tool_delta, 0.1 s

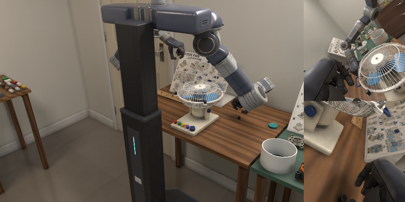R 452 767 1370, -4 100 6, -59 -7 80, 14, tips 17 26 107, 17 67 107, 6 44 74, -10 40 66, -22 39 59. L 127 495 1552, 22 96 -20, -71 29 64, 14, tips 17 -26 107, 17 -67 108, 7 -43 74, -10 -40 66, -21 -39 59. Base. Camera 811, -3 44 90, 100 6 0

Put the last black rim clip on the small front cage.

R500500500500500500500t500500500i500500500m500500500r500500499l500500500 L499498502499499498499t500500501i500500500m500500500r500500500l501501499 B500500500
